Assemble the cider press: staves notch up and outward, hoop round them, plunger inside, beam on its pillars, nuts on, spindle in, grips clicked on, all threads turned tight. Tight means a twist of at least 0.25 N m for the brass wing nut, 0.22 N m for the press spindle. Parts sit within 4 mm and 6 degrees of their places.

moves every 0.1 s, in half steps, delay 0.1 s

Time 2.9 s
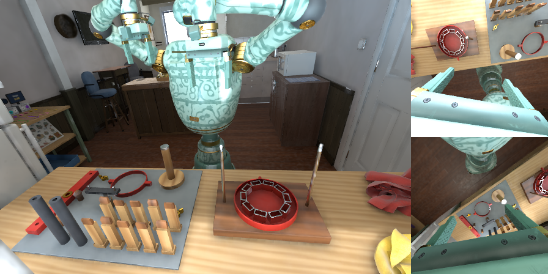C528 R433515446500600499587499451110e380477494 L500532390500600500413500549110e570488404

B502499537
B503499545
B503499552
B503499558
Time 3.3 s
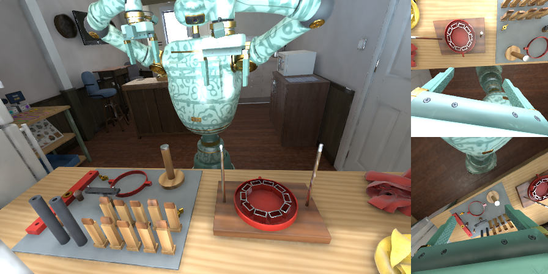C528 R440515439500600499592499460110e382476483 L513532391500600500408500539110e579488411

B504499564
B505500570
B505500575
B504499579
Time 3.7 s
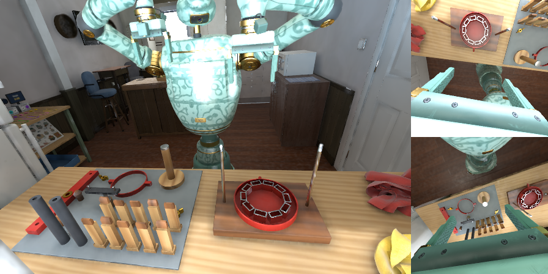C528 R456515427501600499598499482110e390476455 L537532396500600500402500518110e599488432

B504499581
B505499583
B505499584
B505499584
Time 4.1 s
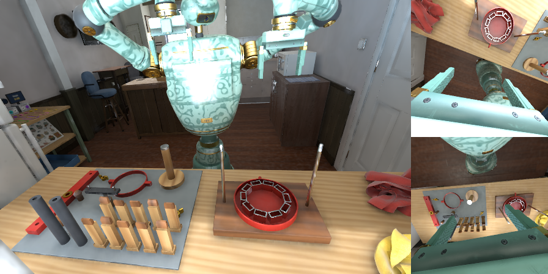C528 R475515419501600500600499506110e405476430 L562532409500600499400500493110e613488459

B505499583
L499498503 B505499581
B505499578
B504499574
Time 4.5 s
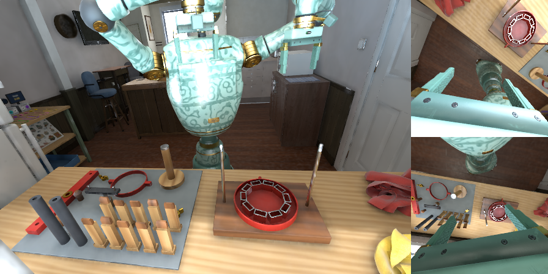C528 R496515416501600500595499530110e425476409 L583532426500600499405500470110e620488487

B504499570
B504499564
B504500558
B503500552
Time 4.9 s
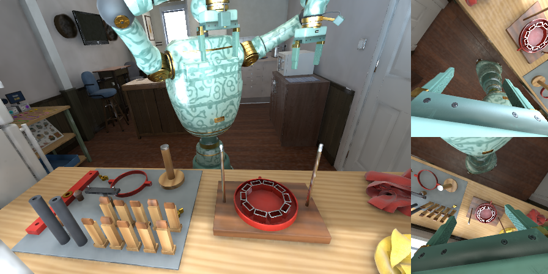C528 R513515416501600500588499548110e445476397 L596532444500600499412500452110e621488511

B502499544
B502499536
B502500527
B501500519
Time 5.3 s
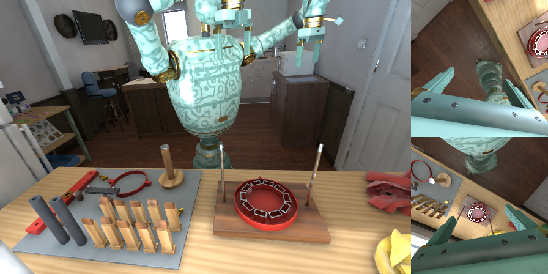C528 R522515418501600500582499557110e455476392 L602532454500600499418500443110e620488522

B500500511
hold
hold
hold
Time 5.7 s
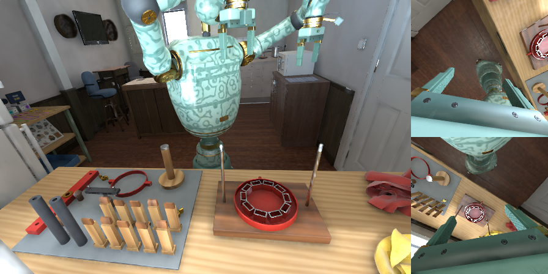C528 R524515419501600500581499559110e459476391 L603532457500600499419500441110e619488527

hold
hold
hold
hold
R491508491500506500460
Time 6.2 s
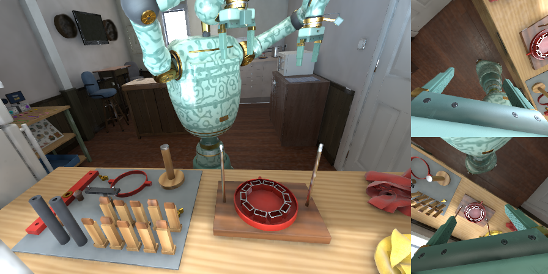C528 R525515419501600500581499559110e459476391 L603532457500600500419500441110e619488527

R481518481500516500460
R462536463500530500460
R445552448500542500460
R432564436500552500469
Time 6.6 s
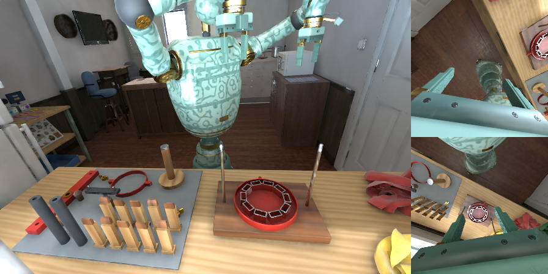C528 R521519415501600500587499549061e454480388 L603532457500600499419500441110e619488527

R426570428498558501500
R425570427498560501500
R426570428500560500500
R426572428500558500500
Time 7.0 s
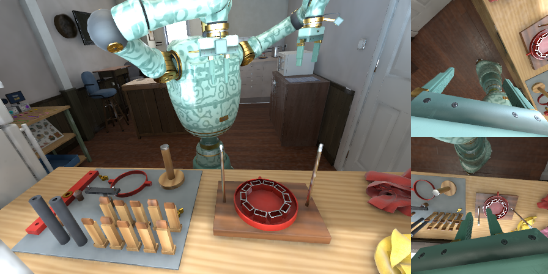C528 R505534400501600500600499510030e435492383 L603532457500600499419500441110e619488527

R427572426499558503500
R427572426499560503500
R427572426498560501500
R425572427498560501500
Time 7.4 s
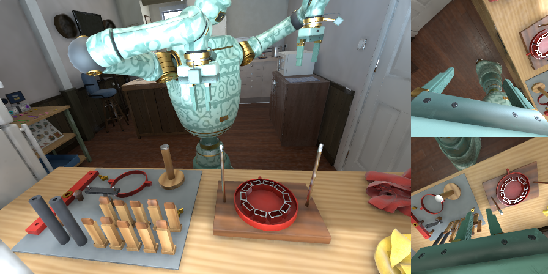C528 R490549384501600500594500467030e417504385 L603532457500600499419500441110e619488527

R427570426498560501500
R426570424498560501500
R426572424498560501500
R426572424498560501500
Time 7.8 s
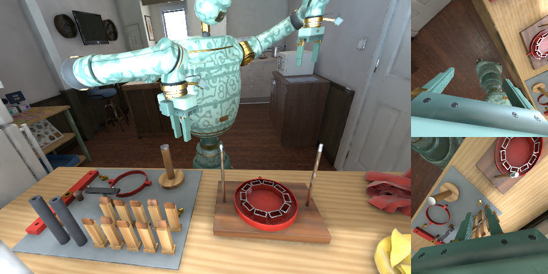C528 R474565368500600500571500429030e405515391 L603532457500600499419500441110e619488527

R426572424498560501500
R427570423498560501500
R427572423498560501500
R428570425498558501500
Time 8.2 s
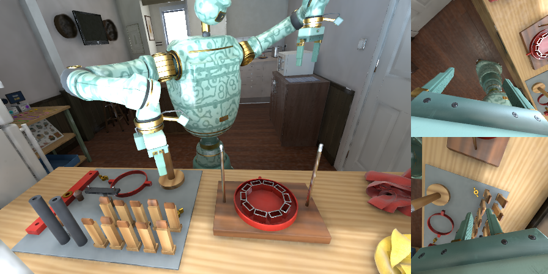C528 R456583350500600501528501404030e399521395 L603532457500600499419500441110e619488527

R433566429498554501500
R442556438498546501500
R456544451498536501500
R471528466497526499500
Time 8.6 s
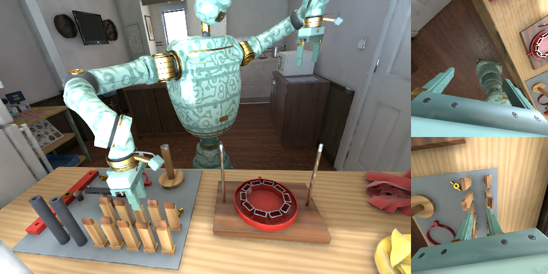C528 R442596337500600501491501400030e401523393 L603532457500600500419500441110e619488527

R484516479497516499500
R493508490
hold
hold
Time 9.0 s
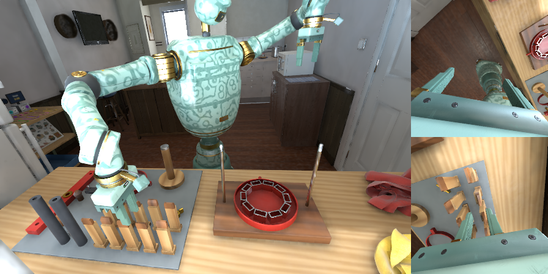C528 R439600333500600500481500402030e402524393 L603532457500600500419500441110e619488527

hold
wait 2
R500496500
hold
hold
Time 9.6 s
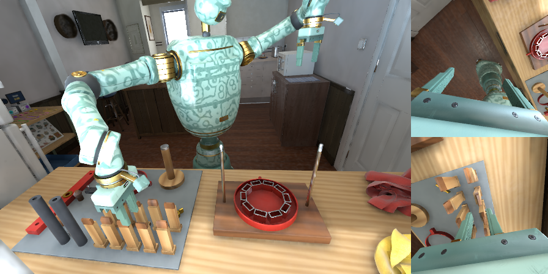C528 R439599333500600500481500402030e402524393 L603532457500600500419500441110e619488527

R501500502
hold
R503500501
R514498497500498500500e512492489
R526496493500494500500
R530496493500494500500
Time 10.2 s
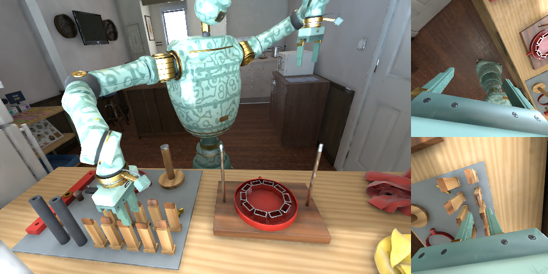C528 R441599333500600500483500402030e404523391 L603532457500600500419500441110e619488527

R527500495500494500500
R514500497
hold
hold
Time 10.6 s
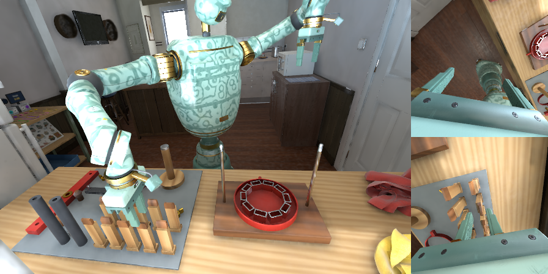C528 R445599332500600500486500401030e406523389 L603532457500600500419500441110e619488527

R501514502
R503530501
R501546502499500498500
R499552503
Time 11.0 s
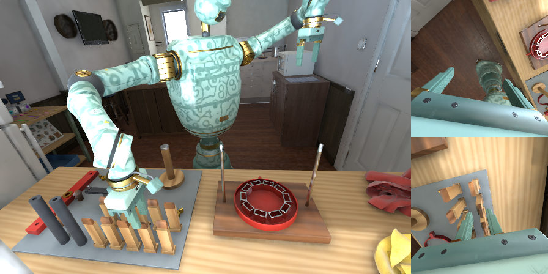C528 R446603332500600500486500401030e408524389 L603532457500600500419500441110e619488527

R498544501
R500528500500500500470
R500512500
hold
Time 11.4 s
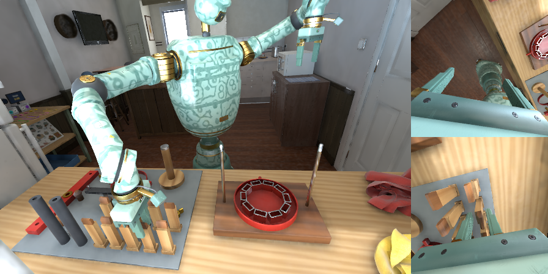C528 R446612332501600500486500401013e409527388 L603532457500600500419500441110e619488527

hold
R498500501
R498484501
R501460502
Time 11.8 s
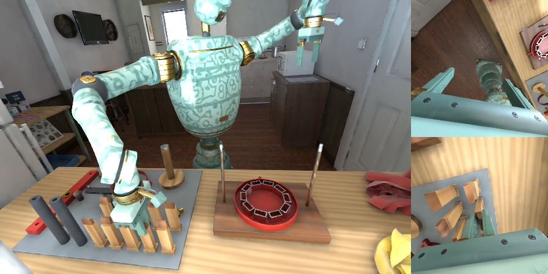C528 R446611332501600500486500401013e409527388 L603532457500600500419500441110e619488527

R506424506
R515396515500502500500
R527386529
R541390544501504502500
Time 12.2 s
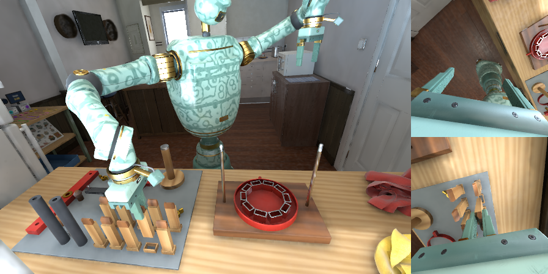C528 R449591335501600499485499401013e404521391 L603532457500600500419500441110e619488527

R554398555501504502500
R563406564500504500500
R572426572500504500500
R583448580503506501500e519478485
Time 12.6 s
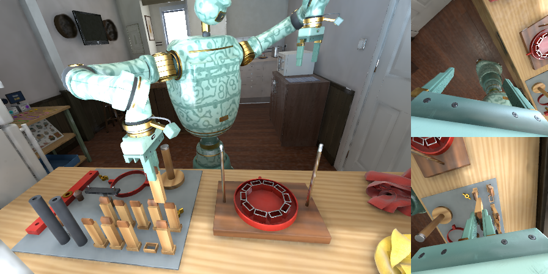C528 R460574346501600498482498402013e402518392 L603532457500600500419500441110e619488527

R592476583503506501500e533482476
R594500584502506499500e544488472
R598518582500508500500e555494466
R600524578500508500500
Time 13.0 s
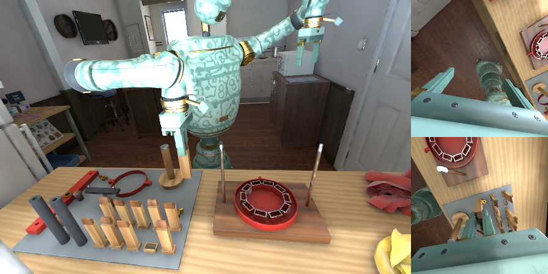C528 R481571365500600499477499403013e412515386 L603532457500600500419500441110e619488527

R605528573502508499500
R609528569502510499500
R613530560502510499500
R617530549502510499500
